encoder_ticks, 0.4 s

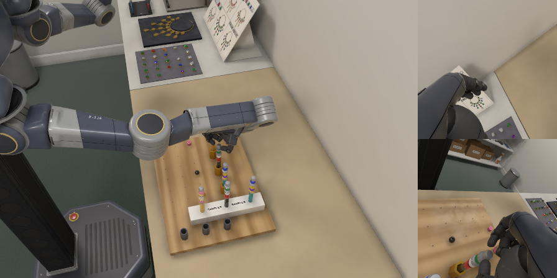R joints 6 80 -81 11 111 -106 -123, 571 -131 148, -6 1 -100, -67 75 5, 11, tips 17 28 106, 17 65 108, 6 43 74, -10 41 65, -21 39 59. L joints 48 77 -28 93 52 -115 13, 505 340 416, 0 0 -100, -100 0 0, 96, tips 15 12 123, 21 -106 124, 4 -106 125, -13 -107 122, -28 -104 102. Torso joints 627. Base. Camera 390 -814 974, 14 65 -74, 97 -23 -1
2112,2956,1122,2177,3310,839,646,11,17,28,106,17,65,108,6,43,74,-10,41,65,-21,39,59,2590,2920,1729,3110,2640,737,2198,96,15,12,123,21,-106,124,4,-106,125,-13,-107,122,-28,-104,102,627,0,0,2048

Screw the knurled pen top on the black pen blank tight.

2106,2959,1118,2169,3307,839,646,7,17,32,106,17,61,108,6,43,74,-10,41,66,-21,39,59,2590,2920,1729,3109,2640,738,2198,96,15,12,123,21,-106,124,4,-106,125,-13,-107,122,-28,-104,102,627,0,0,2048
